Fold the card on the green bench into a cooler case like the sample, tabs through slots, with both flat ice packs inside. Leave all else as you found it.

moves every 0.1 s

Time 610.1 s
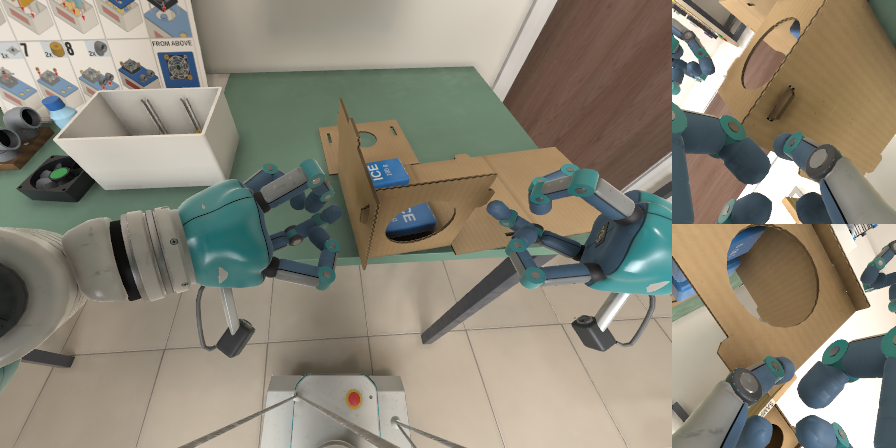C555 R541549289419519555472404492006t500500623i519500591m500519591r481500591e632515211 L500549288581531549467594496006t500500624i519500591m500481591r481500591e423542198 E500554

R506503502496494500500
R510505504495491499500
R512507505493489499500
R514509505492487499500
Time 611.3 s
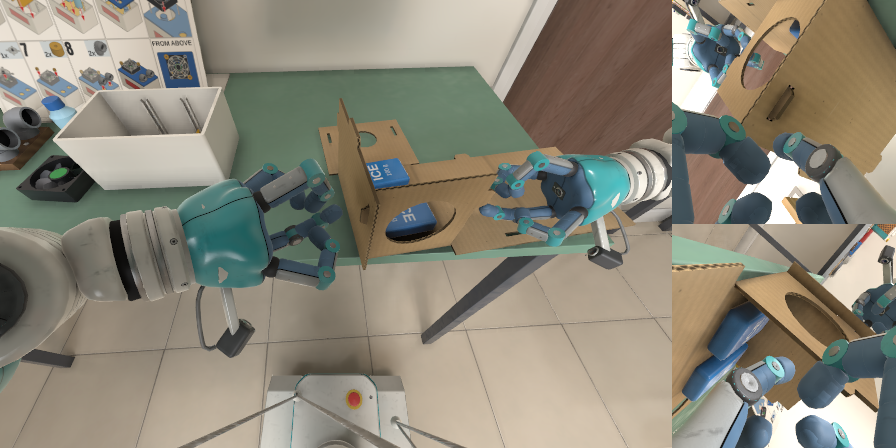C555 R547564300405531492468406510006t500500623i519500591m500519591r481500591e629507250 L500549288581531549467594496006t500500624i519500591m500481591r481500591e423542198 E500554

R480506504496493499500
R480504498498497500500
R485502493
R490500491500501500500
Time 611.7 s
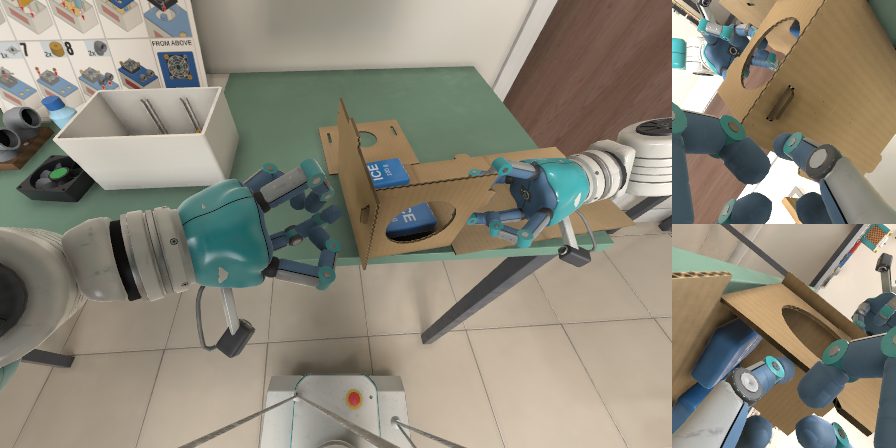C555 R539566299406530487468406511006t500500623i519500591m500519591r481500591e624510256 L500549288581531549467594496006t500500624i519500591m500481591r481500591e423542198 E500554

R494499490500502500500
R496499489500503500500
R496499489500504500500
R496499490500503499500
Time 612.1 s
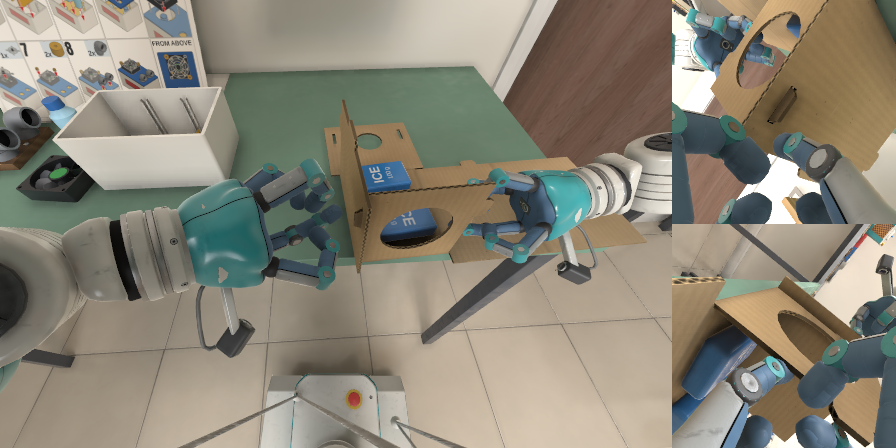C555 R537566295405531491468406513006t500500623i519500591m500519591r481500591e626510252 L500549288582531549467594496006t500500624i519500591m500481591r481500591e423542198 E500554

R496499490500502500500
R497499494500502500500
hold
hold
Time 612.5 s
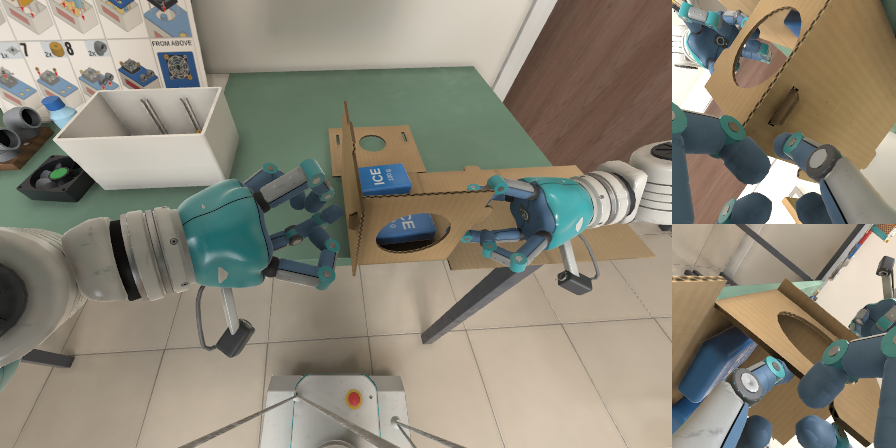C555 R536566293405531493468406514006t500500623i519500591m500519591r481500591e627510250 L500549288582531549467594496006t500500624i519500591m500481591r481500591e423542198 E500554

R509498502 L501492499500499500500
R519498504 L502485498500497500500
R529498500501503501500 L503481498500497500500
R534499493502507503500 L504482498500498500500
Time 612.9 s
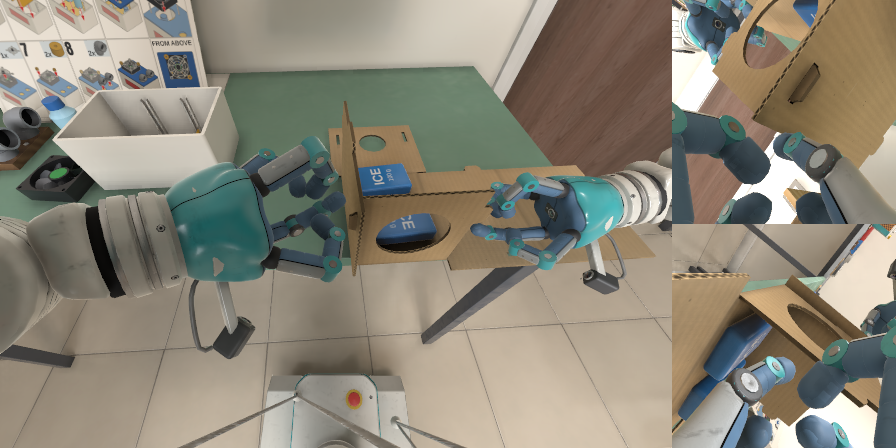C555 R546565293405530497470406514006t500500623i519500591m500519591r481500591e630509247 L501543288580531552467594495006t500500624i519500591m500481591r481500591e427542196 E500554

R531501488501512504500 L508487499500498500500
R525502485501515505500 L512492500e513500501
R523503484502517505500 L514496501e510501503
R522503484502517505500 L512500502
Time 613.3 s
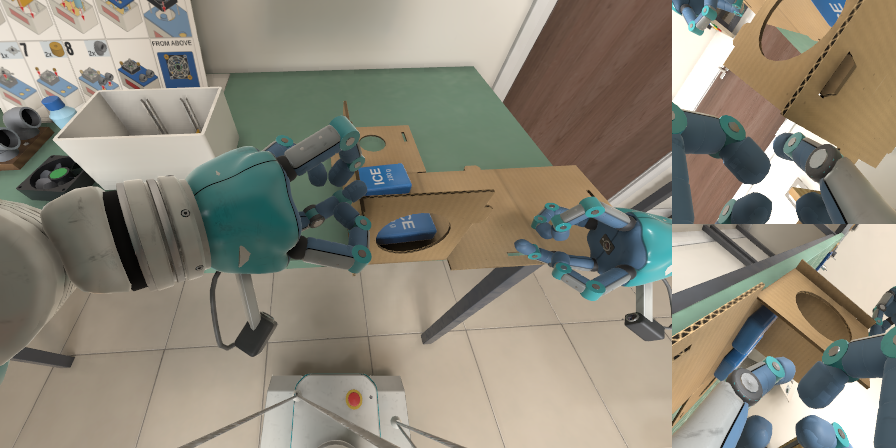C555 R558567288405523519480404518006t500500623i519500591m500519591r481500591e636509230 L506540288579531553467594494006t500500624i519500591m500481591r481500591e433541196 E500554

R521503484502516505500 L507503501
R521503484502516505500 L503505500
R521503484502517505500 L500506500
R521503484502517505500 L499506499
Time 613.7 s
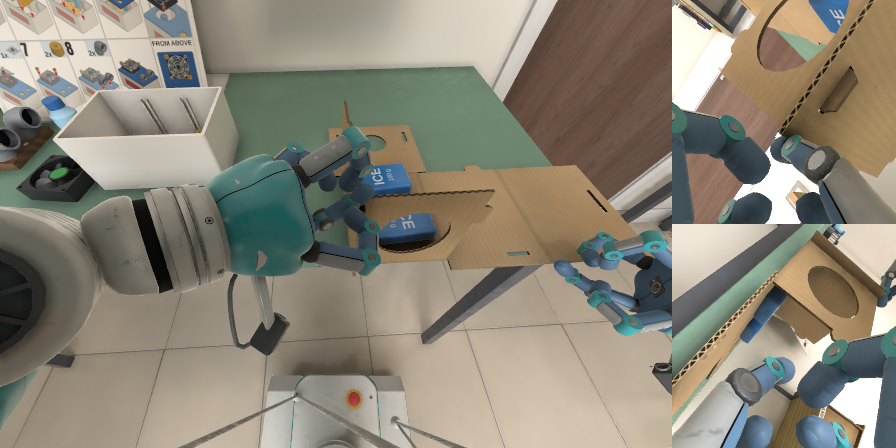C555 R567568281411516543492402519006t500500623i519500591m500519591r481500591e636510212 L507542289579530553467594495003t500497622i519500591m500481591r481500591e434542196 E500554

R518505486502517505500 L500507499
R516508489501517505500 L500508499
R514512492501517505500
R511515494502516505500 Lt500507504
